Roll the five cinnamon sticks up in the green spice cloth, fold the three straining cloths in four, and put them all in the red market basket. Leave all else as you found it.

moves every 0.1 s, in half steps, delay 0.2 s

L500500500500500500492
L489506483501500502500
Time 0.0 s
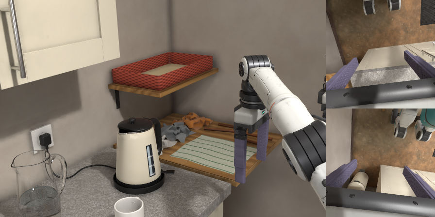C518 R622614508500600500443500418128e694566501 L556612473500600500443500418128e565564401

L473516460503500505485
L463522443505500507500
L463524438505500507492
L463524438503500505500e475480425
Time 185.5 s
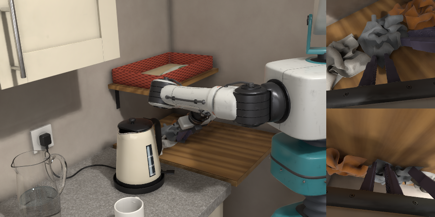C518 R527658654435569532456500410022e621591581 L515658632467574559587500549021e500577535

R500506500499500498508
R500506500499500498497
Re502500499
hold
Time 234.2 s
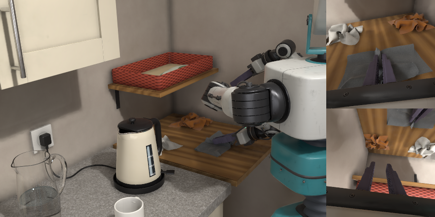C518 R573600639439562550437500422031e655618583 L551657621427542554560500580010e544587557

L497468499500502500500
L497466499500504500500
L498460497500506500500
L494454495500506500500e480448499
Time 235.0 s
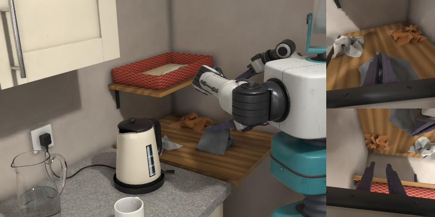C518 R573600639439562550437500422031e655617583 L549640620432543559565499576010e536571557

L485454489500506500500
L481458486499506498500
L478462486499506498500
L480464485500506500500
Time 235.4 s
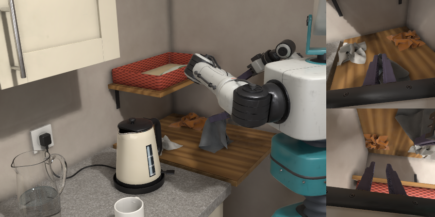C518 R573600639439562549437500422031e655618584 L546630618435544562569500572010e529562555

L480464485500506500500
L480466485497504499500
L486480490
L496494498500500500500
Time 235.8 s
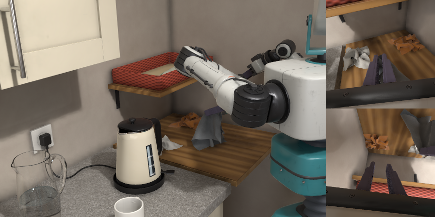C518 R573600639439562549437500422031e655618584 L542621614439545565573500569010e521554550

hold
hold
hold
hold
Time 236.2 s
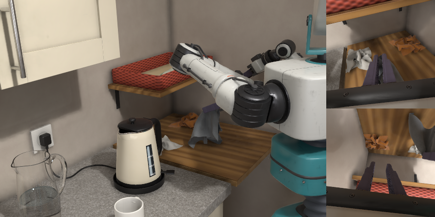C518 R573600639439562550437500422031e655618584 L540619613439546565573500568010e519552548

hold
hold
hold
hold
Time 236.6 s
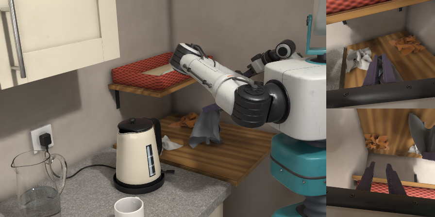C518 R573600639439562550437500422031e655618584 L540619613439546565573500568010e519552548

hold
hold
hold
hold
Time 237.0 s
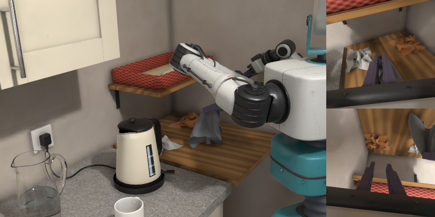C518 R573600639439562550437500422031e655618584 L540619613439546565573500568010e519552548

hold
hold
hold
hold
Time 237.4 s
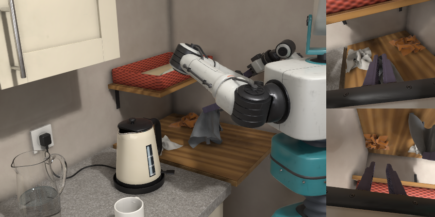C518 R573600639439562550437500422031e655618584 L540619613439546565573500568010e519552548

hold
hold
hold
hold
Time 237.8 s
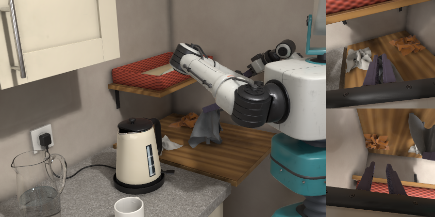C518 R573600639439562550437500422031e655618584 L540619613439546565573500568010e519552548

hold
hold
hold
hold
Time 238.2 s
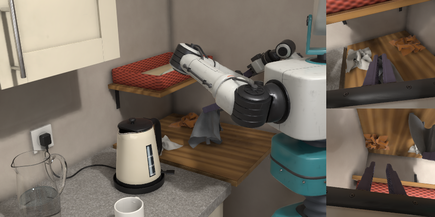C518 R573600639439562550437500422031e655618584 L540619613439546565573500568010e519552548

hold
L482500464500498500500
L468502428499496498500e466490475
L462504419499494498500e465488473
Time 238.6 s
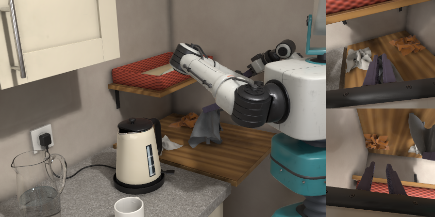C518 R573600639439562550437500422031e655618584 L540619613439546565573500568010e519552548

L468504428497492499500
L475504439497492499500
L482508452500492500500e494494495
L496522476500492500500e522494514
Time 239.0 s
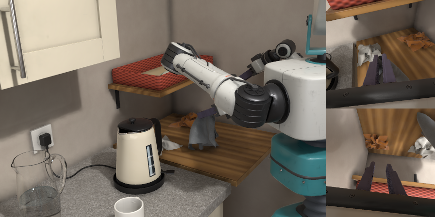C518 R573600639439562549437500422031e655618584 L533619598438547563571500571010e511551542

L510536500500492500500e534510528
L517546515498492501500
L518546519498494501500
L521536524499496498500
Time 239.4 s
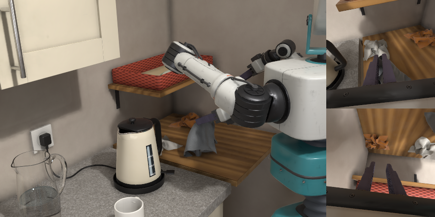C518 R573600639439562550437500422031e655618584 L532624592434547559567500575010e514551545

L525526529501498497500
L526522531502498499500
L525520534500498500500
L525518534500498500500
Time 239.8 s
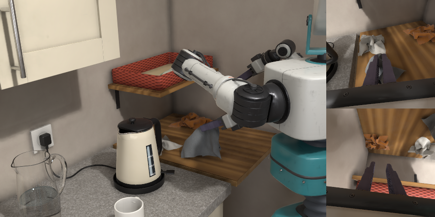C518 R573600639439562550437500422031e655618584 L537632597432547556563500577010e521558550

L525518534500498500500
L524518532
L522520529
L520518530
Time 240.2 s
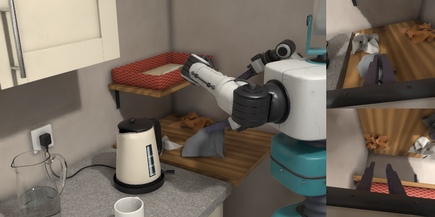C518 R573600639439562550437500422031e655618584 L542636604430547554561500579010e528563554

L519518528500500500500
L521518527
L521518527502498499500
L518518526
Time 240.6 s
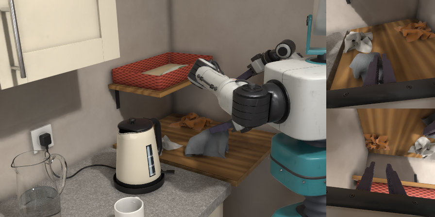C518 R573600639439562550437500422031e655618584 L547640611430547554561500579010e534568557

L518518526
L519520524
L517520522
L516522520
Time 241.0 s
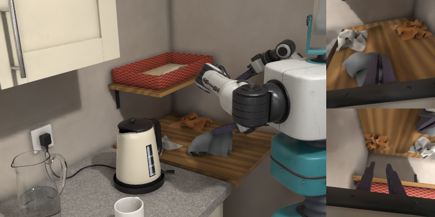C518 R573600639439562550437500422031e655618584 L551645617429547553560500580010e540572558

L515522521
L515522521
L516520520
L515520519
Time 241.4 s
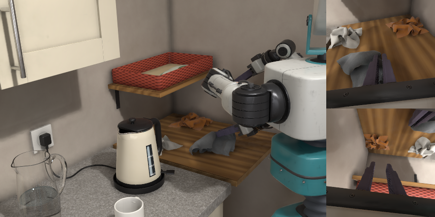C518 R573600639439562550437500422031e655618584 L555649622429547553560500580010e545577559

L512520518
L507514510
hold
hold
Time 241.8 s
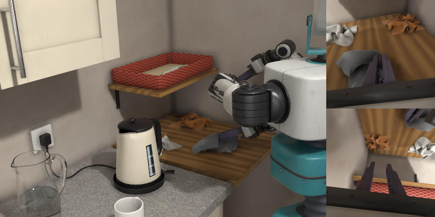C518 R573600639439562550437500422031e655618584 L558654626429547553560500580010e551581559

hold
L500498500500500500510
L500498500500500500503
L500500500500500500516
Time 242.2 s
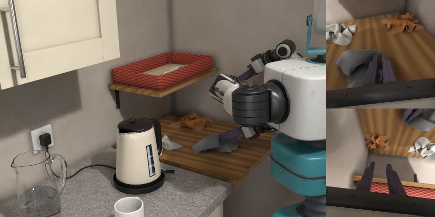C518 R573600639439562550437500422031e655618584 L558654626430547554560500580010e551582559

L500500500
hold
hold
hold
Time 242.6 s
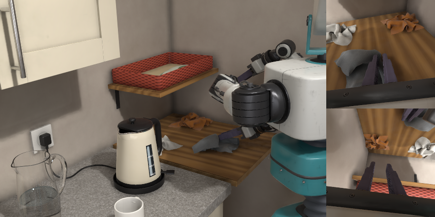C518 R573600639439562550437500422031e655618584 L558654626430547554560500580021e551581559

hold
L505492497499500498500
L513480491498502497500
L520468484496502498500
L521464481496502498500
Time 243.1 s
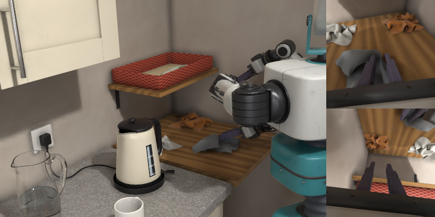C518 R573600639439562550437500422031e655618584 L559654626430547554561500580026e551581559

L512464482497504495500
L489468481494512495500
L470470477493518493500
L461472471492518491500
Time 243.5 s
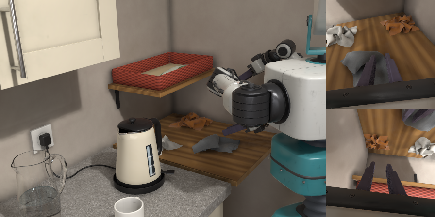C518 R573600639439562550437500422031e655618584 L563646622433551554563500578026e548575559

R501506494500500500497 L457474469492518491500
R502516489499502498497 L457478469492520491500
R502528482498502497500 L455486470489520491500
R500536476497502495500 L455496473485524493500
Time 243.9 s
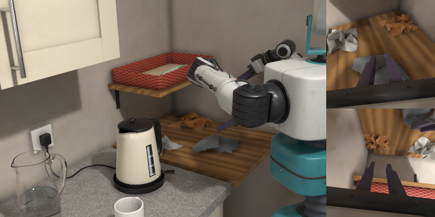C518 R573601639439562549437499422031e655618583 L555640616444558560573500568026e530564555

R501542473497502495500 L457504476484528494500
R500544468498502497500 L459506475484528491500
R502546467498502497500 L459506475484528491500
R500544468497502495500 L457508476484528494500e436478428
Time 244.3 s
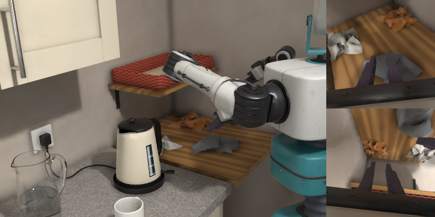C518 R573608634441564549436500423028e657622580 L545638610460567563585501553026e511557544

R497542468495502496497 L462508480484528494497
R494542466495502496500 L466510482484530491497
R490544461497504495500 L472512488485528493500e457508437
R489544459497504495500 L483514497488524496500e469524458
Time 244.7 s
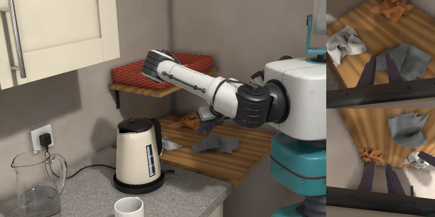C518 R573618627444567549434500425028e658628575 L536640605477576561594501533026e496553528

R490544461495502496500 L491518501492520498500e481524476
R488544462495502496500 L492522503492520498500
R486544459497502495500 L492524503490520500500
R485542457497504495500 L494526502490518500500e494516495
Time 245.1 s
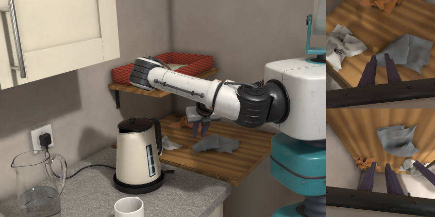C518 R571627618447570548432500426025e658632569 L532643604492582557599500515023e488556518

R485542457494504495500 L497522502493516500500e494520495
R484544455494502495500 L497510499497508499500e498510497
R484544455495502496500 Le498504497
R484544455497502495500
